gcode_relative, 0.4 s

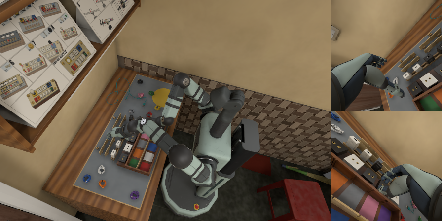R 474 -27 120, 14 4 -99, 98 -14 13, 15, tips 13 25 104, 20 53 105, 5 53 105, -9 33 56. L 551 109 257, 0 0 -100, -100 0 0, 81, tips 13 10 103, 18 -89 104, 3 -89 105, -11 -90 102. Base. Camera 292 559 1224, 4 -59 -81, -97 -21 10

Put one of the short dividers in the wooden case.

T1 G91 G1 X86.8 Y-29.4 Z1.2 A-0.7 B4.1 C1.1 S15.4
T2 G91 G1 X-0.1 Y-0.3 Z0.1
